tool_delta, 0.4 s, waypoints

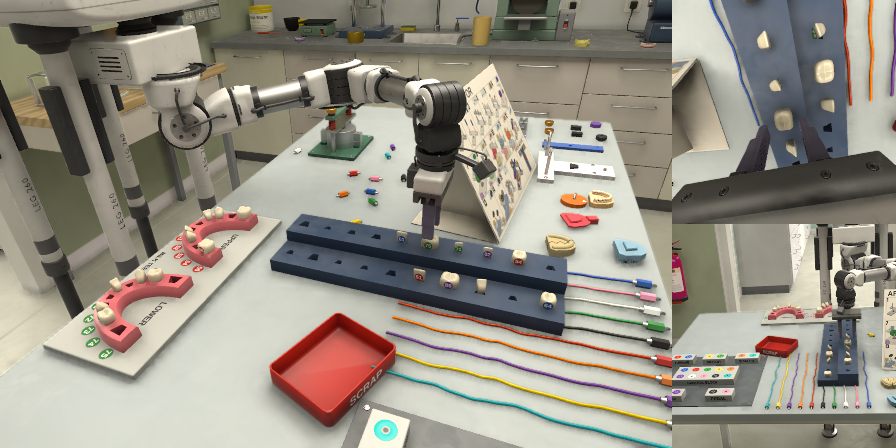R 152 435 702, 0 100 1, -39 1 -92, 40. Base. Camera 531, -3 52 86, 100 5 0

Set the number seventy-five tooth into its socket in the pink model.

R502500529500500508500
